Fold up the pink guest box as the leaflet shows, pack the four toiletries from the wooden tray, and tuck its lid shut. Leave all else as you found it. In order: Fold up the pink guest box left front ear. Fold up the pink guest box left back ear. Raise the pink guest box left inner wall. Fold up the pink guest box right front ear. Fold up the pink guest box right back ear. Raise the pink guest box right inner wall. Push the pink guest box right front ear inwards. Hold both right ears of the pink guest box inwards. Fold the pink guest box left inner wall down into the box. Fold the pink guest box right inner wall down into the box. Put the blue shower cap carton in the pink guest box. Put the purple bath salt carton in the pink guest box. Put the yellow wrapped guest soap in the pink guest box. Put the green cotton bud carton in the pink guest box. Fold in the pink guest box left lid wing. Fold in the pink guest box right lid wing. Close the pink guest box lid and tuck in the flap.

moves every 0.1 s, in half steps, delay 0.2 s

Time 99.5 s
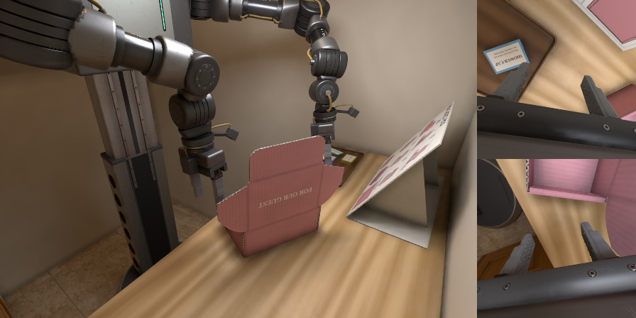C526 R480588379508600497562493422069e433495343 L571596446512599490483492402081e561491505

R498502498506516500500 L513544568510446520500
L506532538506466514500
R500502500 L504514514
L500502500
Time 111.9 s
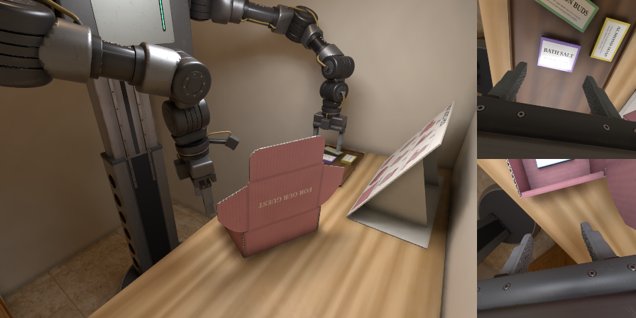C526 R478588379508600504541500409069e429497340 L583607486500600500576501436084e558499524

L500528500
L498516500
L500506502
hold
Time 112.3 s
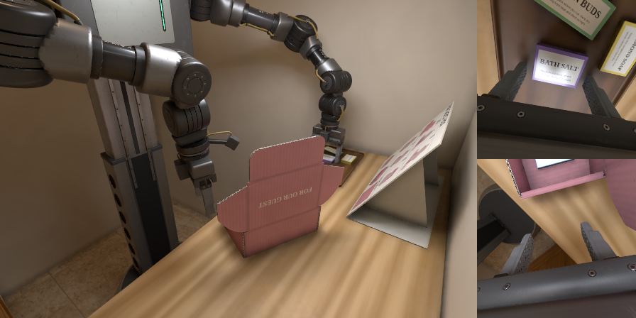C526 R478589378508600504541500409069e429497340 L583617486500600500577500436084e557504521

hold
L500500500500500500476
hold
hold
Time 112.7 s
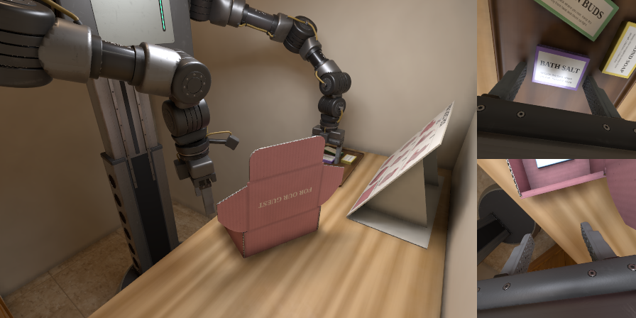C526 R478589378508600504541500409069e429497340 L583617486500600500577500436084e557504521

hold
hold
L500502500
hold
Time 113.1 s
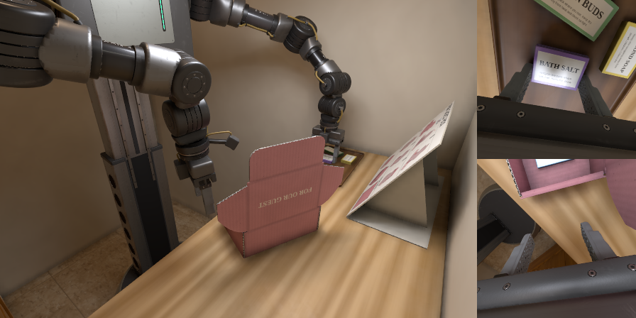C526 R478588378508600504541500409069e429497340 L583617486500600500577500436067e557504521

L500500500500500500490
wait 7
L498460496500502500500
L498422490500506500500
L496410474500508500500e512444514
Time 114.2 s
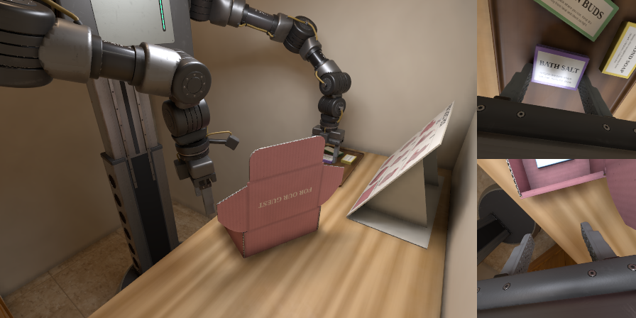C526 R478589378508600504541500409069e429497340 L583615486500600500577500436067e557503522

L487426458500512500500
L483448432500514500500
L481466412500518500500
L479480398500518502500
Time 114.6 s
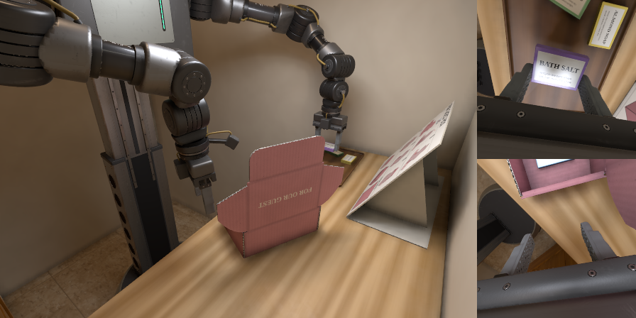C526 R478588379508600504541500409069e429497340 L581600478501600500571499430067e559494523

L477484394500518500500
L477484394500518500500
L477484392500518500500
L475484392500518500500e495496404
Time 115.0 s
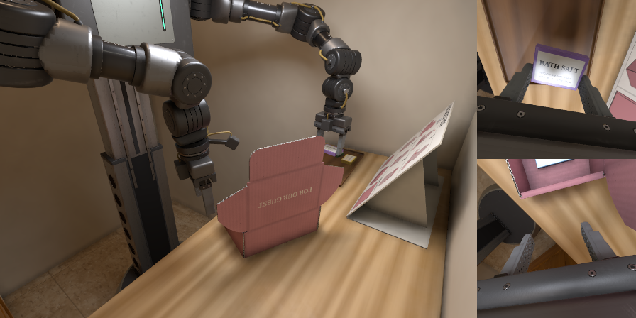C526 R478589378508600504541500409069e429497340 L576596457500600500562500421067e561494507

L475486394500516500500e491492400
L475486394500518500500
L471486396500518500500
L459490403500518498500
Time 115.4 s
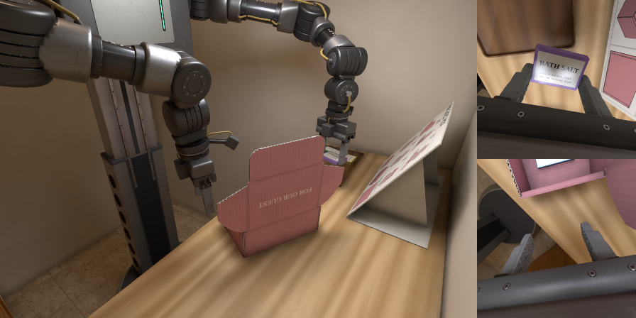C526 R478588378508600504541500409069e429497341 L571593436500600500552500414067e559493487

L449492413500514498500
L435496423500512498500
L423500431500510500500
L413504437
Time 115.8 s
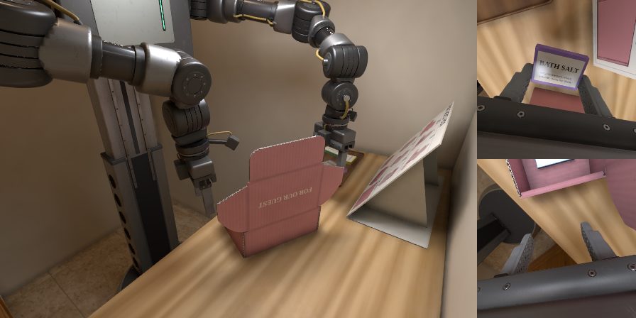C526 R478589378508600504541500409069e429497341 L561591417501600500542500409067e553494471

L409504437
L407506439
L407506439
L407506439e455506439
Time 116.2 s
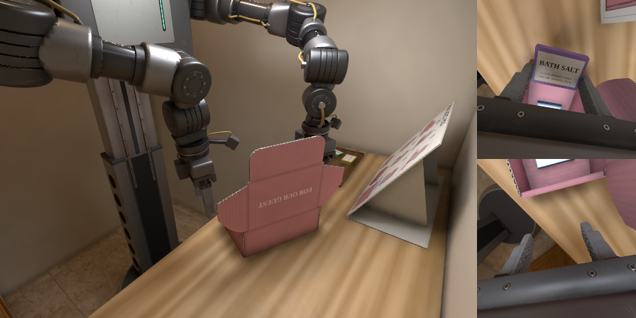C526 R478589378508600504541500409069e429497341 L543592405500600500540500408067e546497459

L415504443
L446502465
L478500486
hold
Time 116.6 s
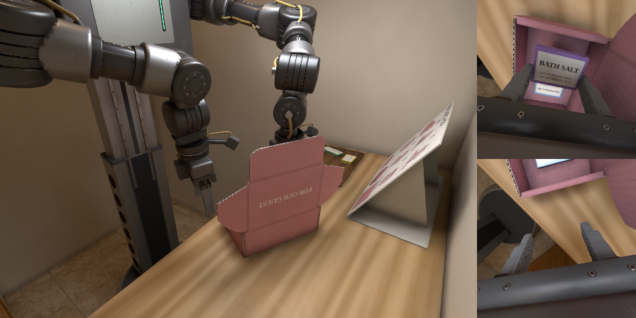C526 R478589378508600504541500409069e429497340 L526593394500600500540500408067e538498448

hold
hold
hold
hold
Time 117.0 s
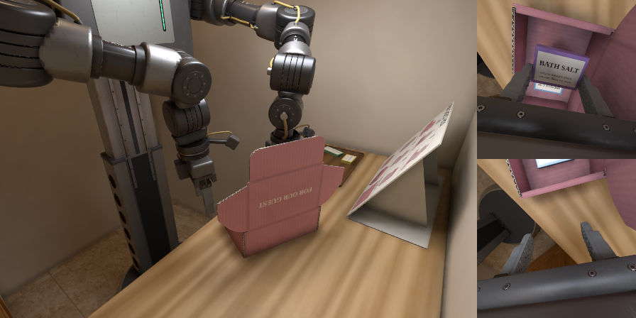C526 R478588379508600504541500409069e429497340 L526593394500600500540500408067e537499448

L498500498
hold
hold
hold
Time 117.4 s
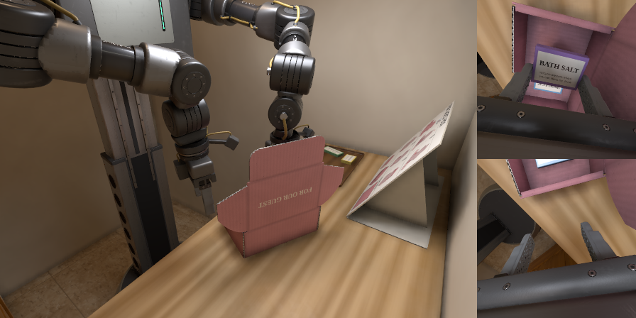C526 R478589378508600504541500409069e429497340 L526593394500600500540500408067e537499447

hold
L500538500
L500576502
L500602504
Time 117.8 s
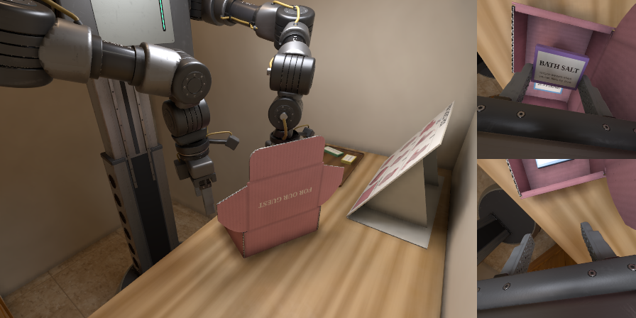C526 R478588379508600504541500409069e429497340 L526598394500600500540500408067e537500447

L500594500
L500574500
L500544500
L500522502
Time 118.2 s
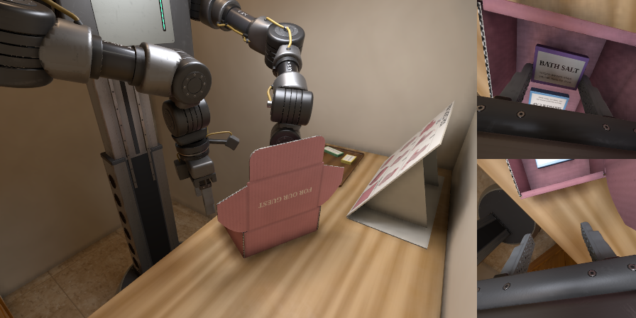C526 R478589378508600504541500409069e429497340 L526614394500600500540500408067e529512445

L498512500500502500510
L500506498
hold
hold
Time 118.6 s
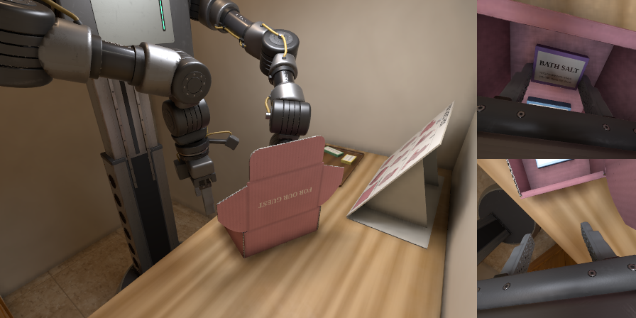C526 R478588379508600504541500409069e429497340 L526617394500600500539500408074e527514444

hold
L500500502
hold
hold
hold
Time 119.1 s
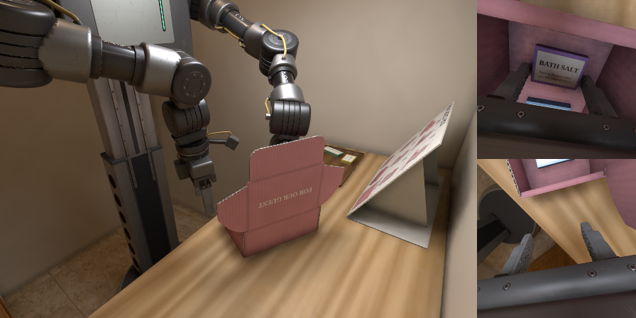C526 R478589378508600504541500409069e429497340 L526617394500600500539500408077e527514444

L500456500
L500414500
L506390500
L508398508e544434517
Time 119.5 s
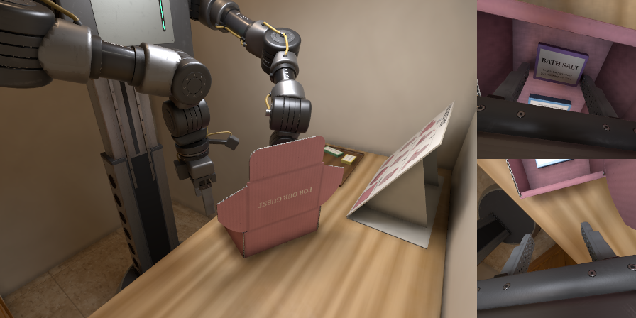C526 R478589378508600504541500409069e429497340 L526609394500600500539500408077e532509446

L524414516e542440523
L538436526500502500500e542450533
L559464539500508502500
L577482551500514502500
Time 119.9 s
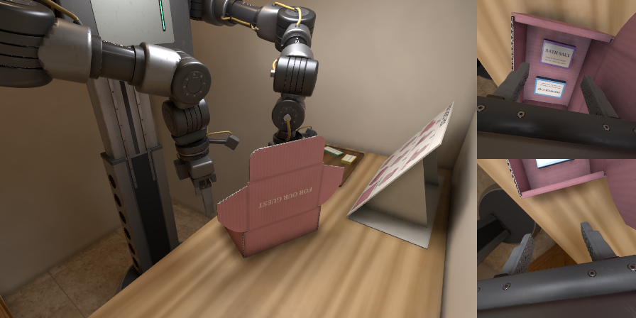C526 R478589378508600504541500409069e429497340 L531591398501600500538499408077e541497451

L589496559502520500500
L591500561500524500503
L591504561500526500500
L591504563500528500500
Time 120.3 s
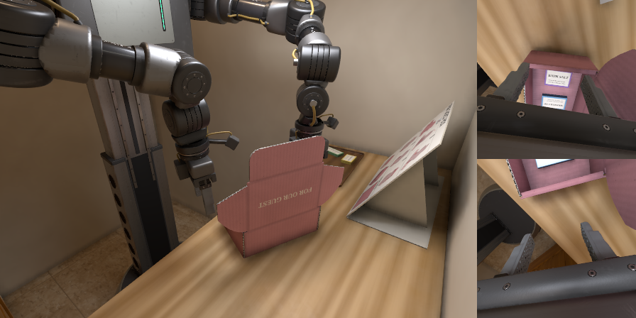C526 R478589379508600504541500409069e429497340 L547590408500600500527500404077e549494462

L587504565500530500500
L583504569500530500500
L575506577500530500500
L569508583500530498500
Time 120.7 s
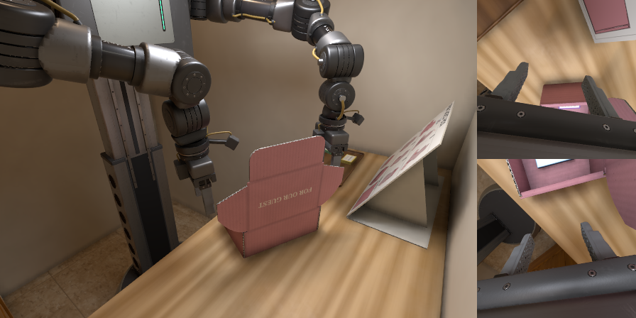C526 R478589378508600504541500409069e429497340 L565591421500600500507500400080e554492473

L563510591500530500503e521486566
L559510593500530500500e519486566
L555510593500530500500e515486566
L555510595500530500500
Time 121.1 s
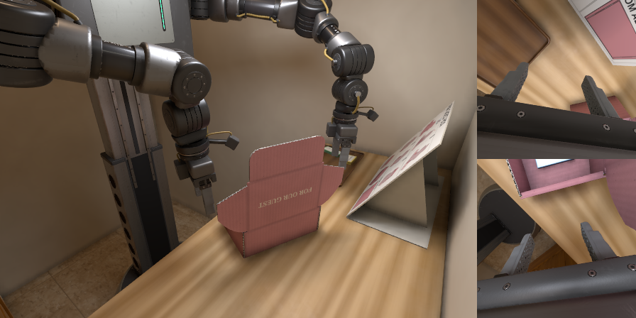C526 R478588378508600504541500409069e429497340 L578593438500600500485500401083e559489485

L557510595500528500500
L557512595500528500500
L555510593500530498500
L555510593500530498503
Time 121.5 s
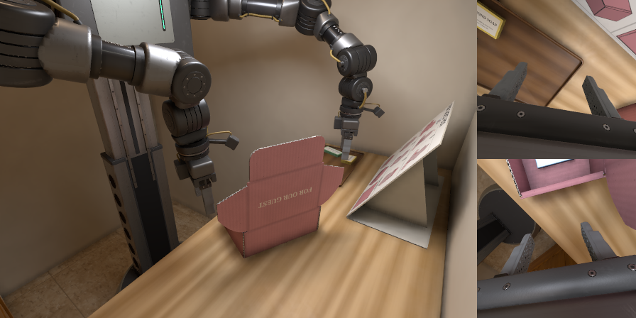C526 R478588378508600504541500409069e429497340 L590595457500600500465500406083e561488497

L553514591500530500500
L551520585500530500500e496524532
L545530573500530500500
L535540562500528500500
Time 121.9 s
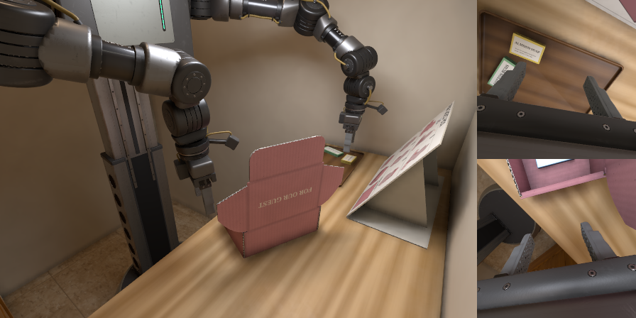C526 R478588379508600504541500409069e429497340 L601598475500600500446500416086e561490505

L520530534500518500500
hold
L500500498500500498500
hold
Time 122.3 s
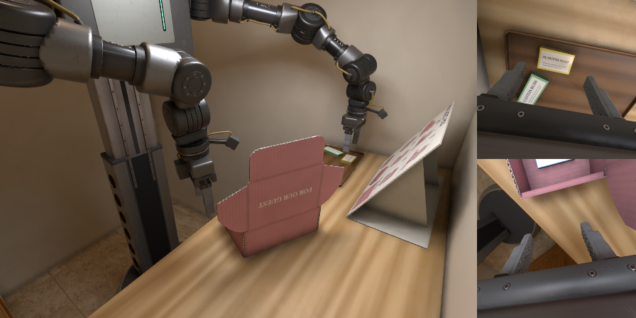C526 R478589379508600504541500409069e429497340 L606604484499600500435499424086e560496505

L500498500
L502516500
L502550500
L500568500
